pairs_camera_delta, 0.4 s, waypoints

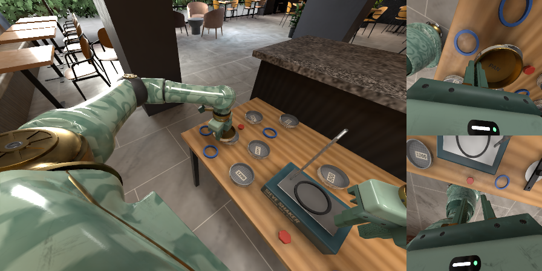R 293 176 264, 0 67 74, 90 33 -29, 30. L 71 7 623, 1 66 75, 62 -59 51, 4. Base. Camera 575, 0 -67 -74

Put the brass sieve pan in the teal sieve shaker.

R: position x=+24 y=+16 z=-4 rotation rx=+0.0 ry=+12.0 rz=+13.4 | L: position x=+49 y=+61 z=-70 rotation rx=-0.4 ry=+6.3 rz=+7.1 grip=-4 | base forward=+0 left=+0 turn_left=+0.1
